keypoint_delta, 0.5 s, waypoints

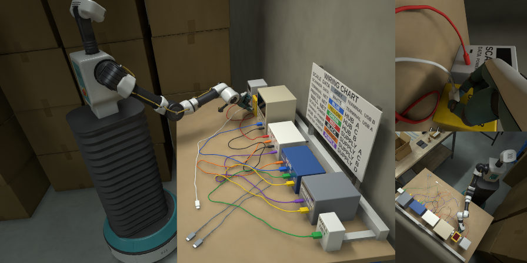R 233 770 1430, 71 70 4, 0 -6 100, 2, tips 22 36 123, 15 60 126, 7 45 63, -10 43 56, -22 42 51. Base. Camera 1658, -6 53 84, 99 10 0

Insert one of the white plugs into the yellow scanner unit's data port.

R487500500499500503500501494t496515495i503482493m500501499r499501499l500500500 B500500500
